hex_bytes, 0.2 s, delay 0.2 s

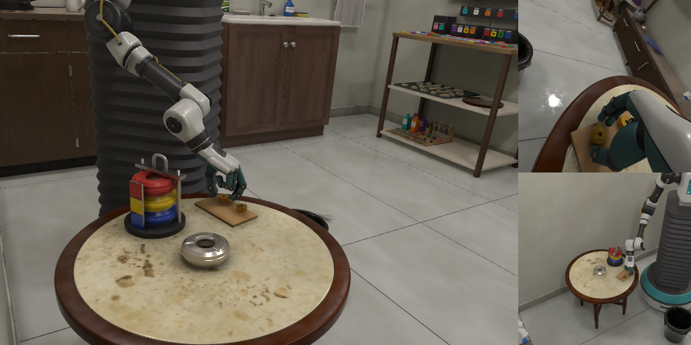R -60 494 1050, 0 100 0, 100 0 -8, 38, tips 15 20 125, 24 74 126, 7 74 125, -10 40 66, -22 39 60. Base. Camera 1030, 2 38 93, 100 -6 0

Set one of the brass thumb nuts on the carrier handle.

803805803800800800993800800800800800800800800800800800800800800800800800800
